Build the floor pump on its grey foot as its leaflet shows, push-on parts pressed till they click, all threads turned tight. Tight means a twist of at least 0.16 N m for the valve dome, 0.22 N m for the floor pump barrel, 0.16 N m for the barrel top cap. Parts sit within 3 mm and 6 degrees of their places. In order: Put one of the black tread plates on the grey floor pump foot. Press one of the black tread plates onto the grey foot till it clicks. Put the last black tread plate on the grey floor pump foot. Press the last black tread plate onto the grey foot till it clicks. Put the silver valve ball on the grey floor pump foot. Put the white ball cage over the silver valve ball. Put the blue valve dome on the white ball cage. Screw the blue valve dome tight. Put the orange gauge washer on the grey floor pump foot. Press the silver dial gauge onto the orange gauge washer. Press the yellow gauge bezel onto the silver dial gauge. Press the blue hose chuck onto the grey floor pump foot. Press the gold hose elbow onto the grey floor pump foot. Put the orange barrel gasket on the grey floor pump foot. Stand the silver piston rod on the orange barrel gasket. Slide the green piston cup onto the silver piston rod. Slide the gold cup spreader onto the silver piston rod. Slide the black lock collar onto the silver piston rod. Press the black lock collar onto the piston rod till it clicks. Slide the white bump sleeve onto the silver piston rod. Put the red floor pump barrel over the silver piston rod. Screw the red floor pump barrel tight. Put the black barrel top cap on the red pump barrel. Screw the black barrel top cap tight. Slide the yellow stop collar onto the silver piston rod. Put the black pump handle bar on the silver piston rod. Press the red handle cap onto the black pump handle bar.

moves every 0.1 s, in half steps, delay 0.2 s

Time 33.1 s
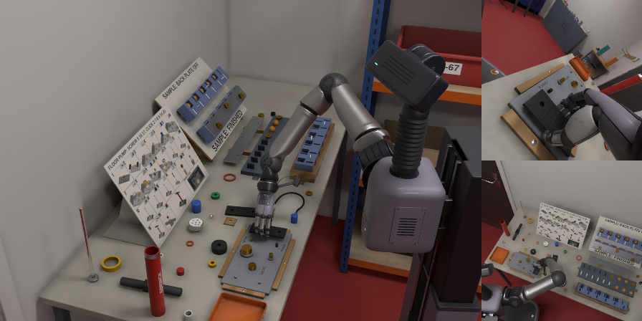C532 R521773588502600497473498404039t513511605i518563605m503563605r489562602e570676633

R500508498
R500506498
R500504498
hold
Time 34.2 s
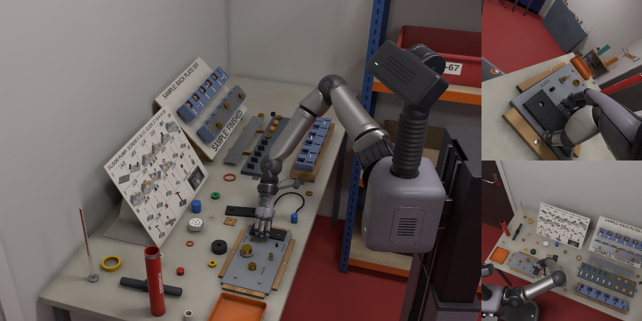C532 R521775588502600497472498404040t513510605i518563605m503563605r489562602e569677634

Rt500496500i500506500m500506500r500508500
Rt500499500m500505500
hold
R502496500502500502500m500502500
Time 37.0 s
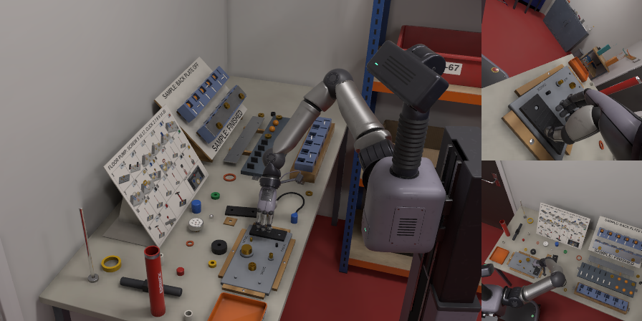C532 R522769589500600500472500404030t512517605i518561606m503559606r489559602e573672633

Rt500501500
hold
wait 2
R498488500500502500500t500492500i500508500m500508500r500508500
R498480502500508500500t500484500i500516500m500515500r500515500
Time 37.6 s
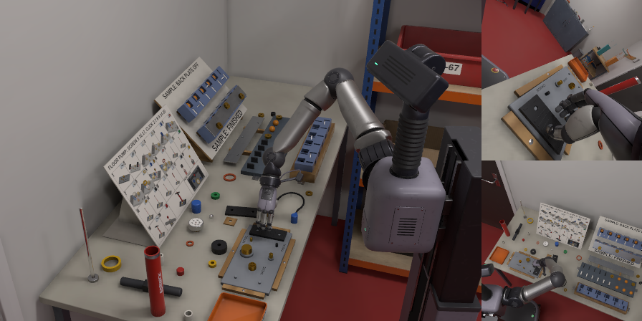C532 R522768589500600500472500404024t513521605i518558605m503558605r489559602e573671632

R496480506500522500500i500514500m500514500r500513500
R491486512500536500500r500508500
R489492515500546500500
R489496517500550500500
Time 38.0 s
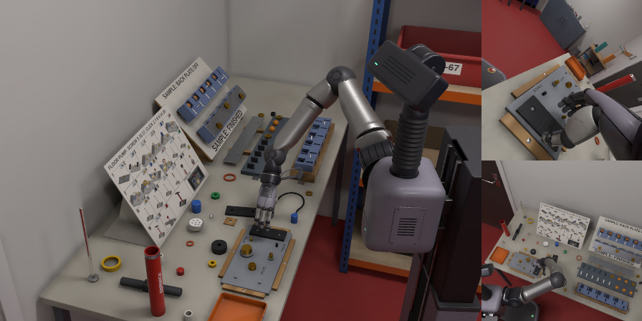C532 R521766590500600500466500406052t513507605i518572605m503572606r489572602e575670632

R489498517500552500500
R489500517500552500500
R489500517500552500500
R489500517500552500500
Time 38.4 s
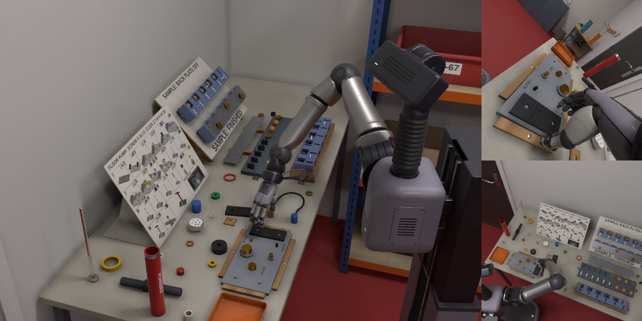C532 R519765593500600500442500419056t513505605i518573605m503574605r489574603e577667632

R489500517502552500500
R487498517502552500500
R487498517502552500500
R489500517500552500500
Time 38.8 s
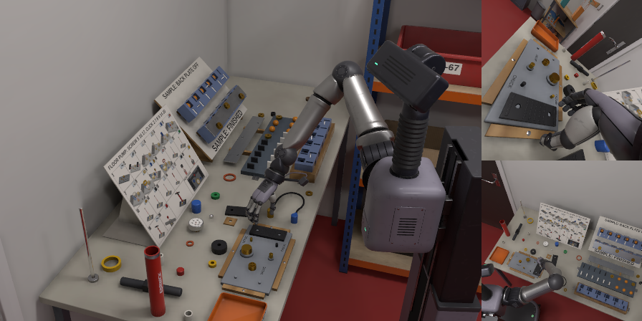C532 R518765595500600499423500436056t513505605i518573605m503574605r489574603e578665630

R489500517500552500500
R489500517500552500500
R489498517500552500500
R489498517500552500500
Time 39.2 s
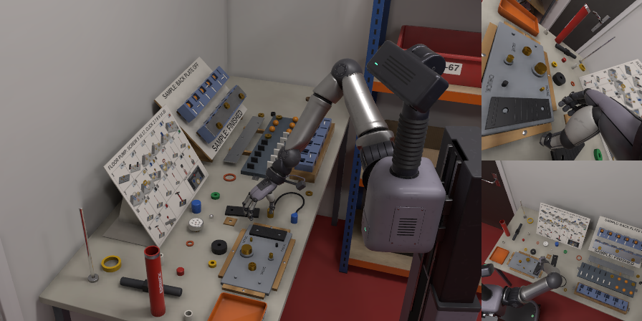C532 R516765598500600500408500460056t513505605i518573605m503574605r489574603e577663628

R489500517500552500500e483494489
R489500517502550500500e481496489
R487500515502550500500
R489500517502552500500
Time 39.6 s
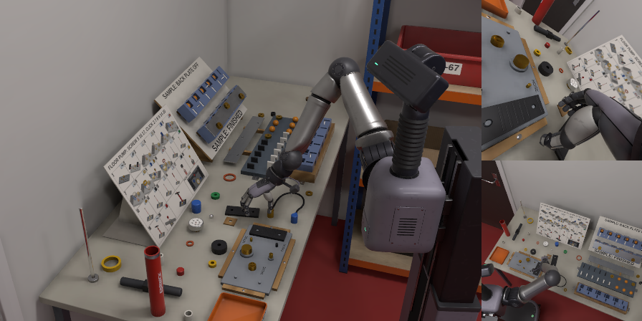C532 R514765602500600499400500492056t513505605i518573605m503574605r489574603e575661626

R489498517500552500500
R489500517500552500500
R489498517500552500500
R487500517500552500500
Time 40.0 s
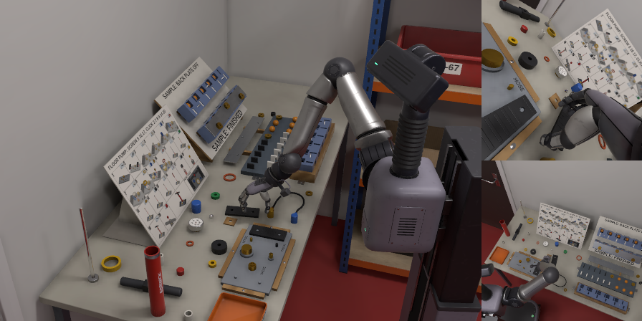C532 R512765605500600500402500520056t513505605i518573605m503574605r489574603e571660624

R487498517502552500500
R489500515502552500500e469502482
R489498515502552500500e471502482
R489500515500552500500e471504482
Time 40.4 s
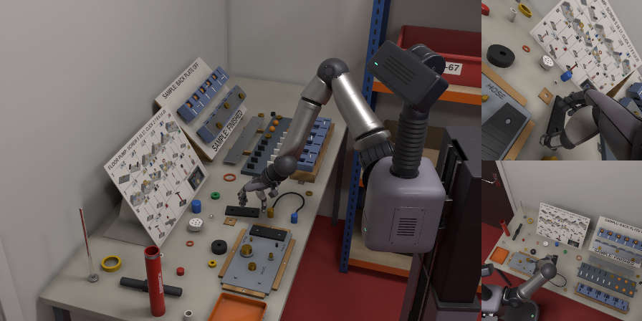C532 R510765608500600500412500547056t513505605i518573605m503574605r489574603e566659620

R489500517500552500500
R489498515500552500500
R487498515500552500500
R489498515500552500500
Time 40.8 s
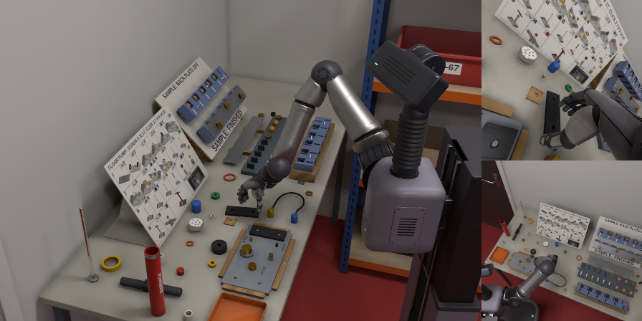C532 R508766611500600500429500570056t513505605i518573605m503574605r489574603e561659617

R489500517500552500500
R489498517502552500500
R489498517502550500500
R489498515500550500500
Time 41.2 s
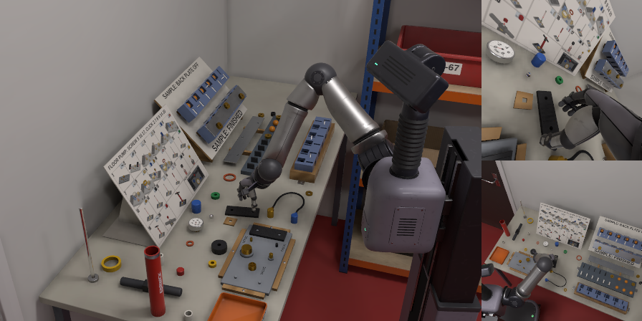C532 R506766614500600499452500588056t513505605i518573605m503574605r489574603e556660614

R489500515500552500500
R489500515500552500500
R489500515500552500500
R489502515500550500500
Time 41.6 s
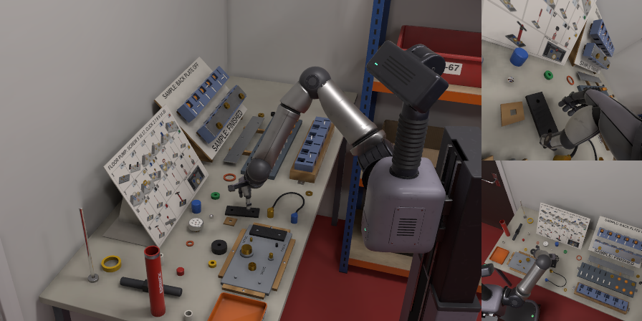C532 R505766616500600500475500597056t513505605i518573605m503574605r489574603e552662611

R491506514500546500500
R491510512500540500500
R496524508500526500500
R496534504
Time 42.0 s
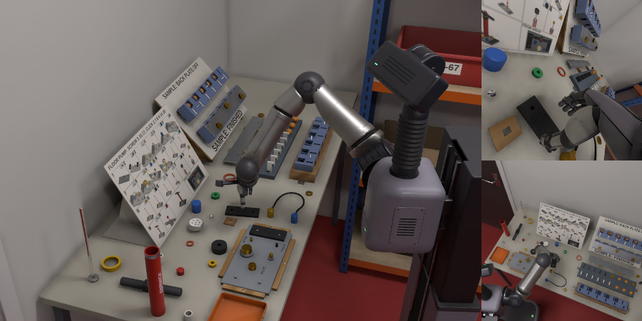C532 R503766619500600500506500600056t513505605i518573605m503574605r489574603e549665610

R498532502502506500500
hold
hold
hold
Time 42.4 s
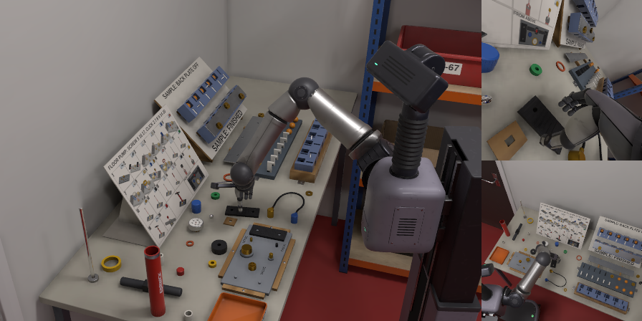C532 R502771620500600500514500599056t513505605i518573605m503574605r489574603e545669610

R502500498
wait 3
R504512498
R504524496
R504532496
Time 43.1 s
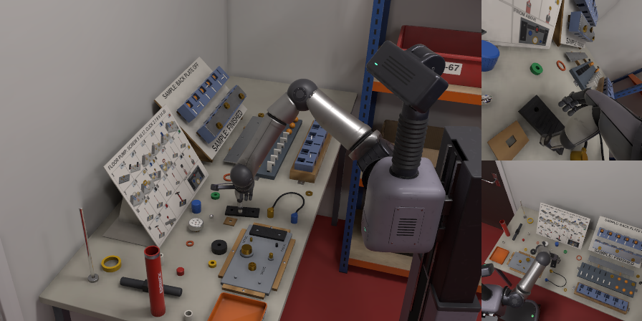C532 R502772620500600500515500599056t513505605i518573605m503574605r489574603e544670609

R502532498
R502524498
R502514498
hold
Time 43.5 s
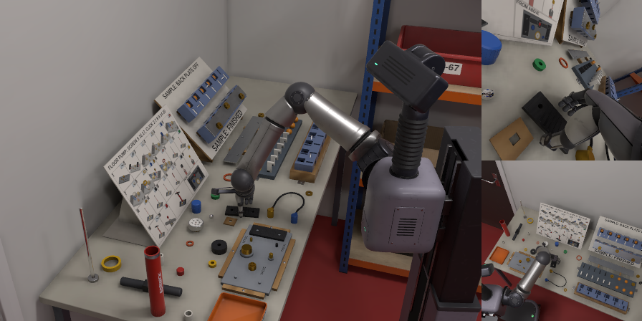C532 R502776620500600500515500599056t513505605i518573605m503574605r489574603e542673609

hold
hold
Rt500505500i500495500m500495500r500496500
hold
Ri500495500r500495500
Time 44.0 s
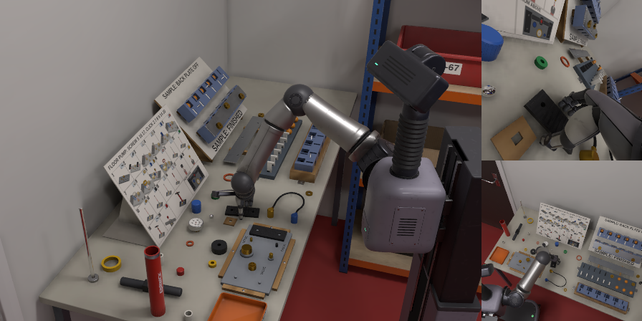C532 R502778620500600501515499599056t513505605i518573605m503574605r489574603e541674609

Rt500505500i500495500m500495500r500495500
Ri500495500m500495500r500495500
Ri500495500m500495500r500495500
Rt500505500i500495500m500495500r500494500
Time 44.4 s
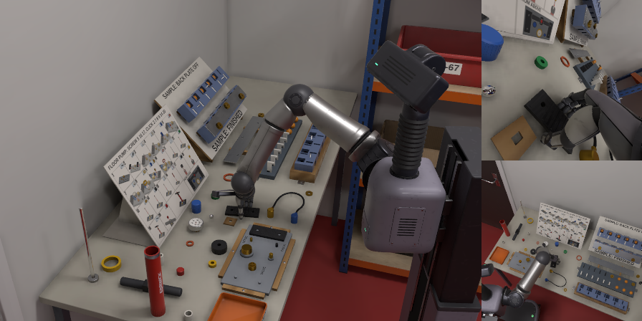C532 R502778620500600500515500599049t513507605i518568605m503570605r489569603e542674609

Ri500495500m500495500r500494500
Rt499500500i500499500m500495500r500494500
Rm500495500r500500499
Rt500502500i500499500m500501500r500498499
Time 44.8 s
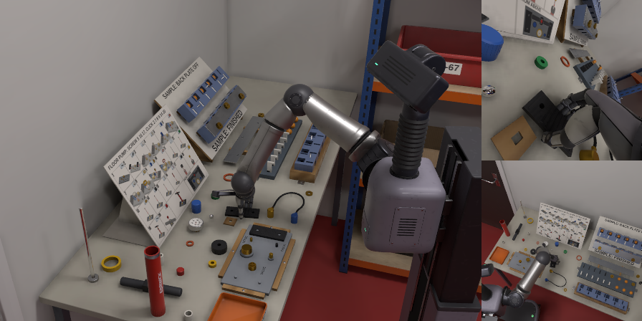C532 R502778620500600500515500599042t513509605i518563605m503564605r489562603e542674609

Rt500509500i500496500m500501500
Rt501514499i500493499m500499500
Rt501517498i500491498m500496499r501498500
R500500498t500515498
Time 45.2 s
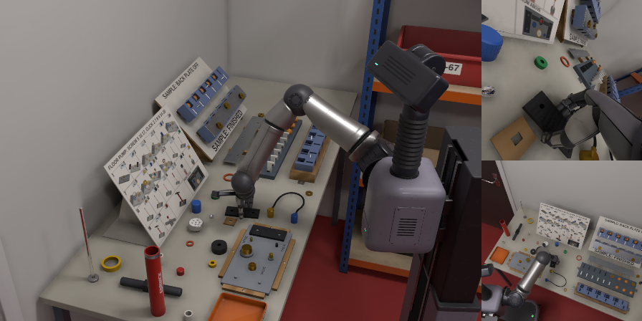C532 R502778620500600501515499599042t513508605i518563606m503563605r489561602e542674609

R500494498t500516498i499490498m500494499r501497499
R500484498
R502470498
R502460498
R502452498
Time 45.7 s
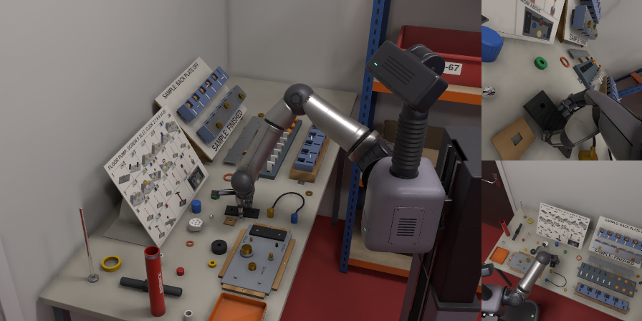C532 R502777620500600500515500599039t513510605i517561605m503562605r490561602e542673609

R502456500
R500468498
hold
R500492498
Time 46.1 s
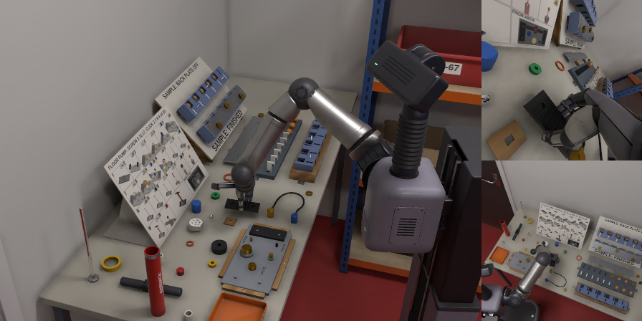C532 R502770620500600500515500599039t513510605i517561605m503562605r490560602e545669610

hold
Rr499499500
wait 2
R503484490500484500500
R503472480500468500500
